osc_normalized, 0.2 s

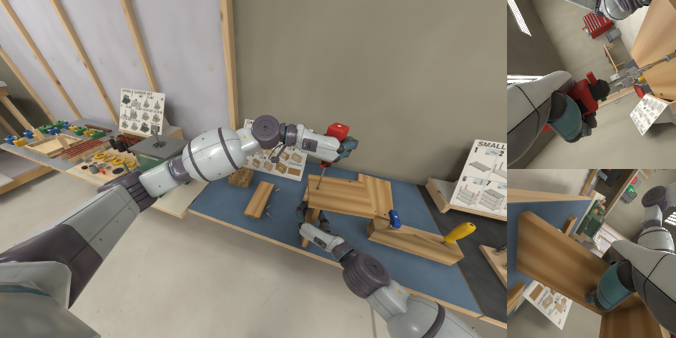R 667 -19 931, 98 20 1, -20 98 -1, 11, tips 19 40 153, 27 71 154, 5 72 154. L 718 -72 1198, 72 -70 -5, 69 72 -9, 0, tips 13 -54 142, 28 -39 132, 7 -43 97. Base. Head 22 38. Camera 199 32 1448, 73 29 -62, 37 -93 0

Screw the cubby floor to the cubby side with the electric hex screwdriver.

[0.000, 0.000, 0.000, 0.000, 0.000, 0.000, 1.00, 0.000, 0.000, 0.000, 0.000, 0.000, 0.000, 0.000, 0.000, 0.000, 0.001, -0.001, -0.006, -0.001, 0.001, -0.006, 1.00, 0.000, 0.000, 0.000, 0.000, 0.000, 0.000, 0.000, 0.000, 0.000, 0.000, 0.000, 0.000, 0.000, 0.000]
